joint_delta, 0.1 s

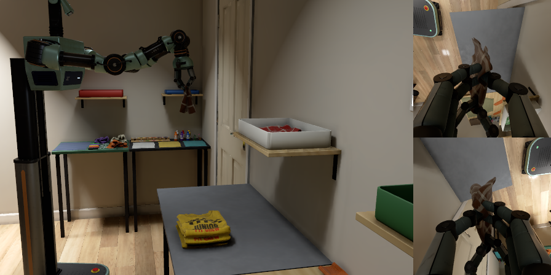R joints 77 -15 42 2 -110 -159, 697 -49 1336, 13 14 -98, -99 11 -12, 0, tips 0 -7 145, 12 8 145, -12 7 147. L joints 78 -17 38 2 -107 -157, 698 43 1335, 13 -14 -98, 99 11 12, 0, tips 0 6 145, 12 -9 145, -12 -6 147. Torso joints 934. Base. Camera 855 -1838 1413, -3 98 -18, 100 3 1

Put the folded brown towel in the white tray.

R497505505503498497500t500525485i500483492m500479489 L506496489498506503500t500476485i500516493m500521489 B505481502
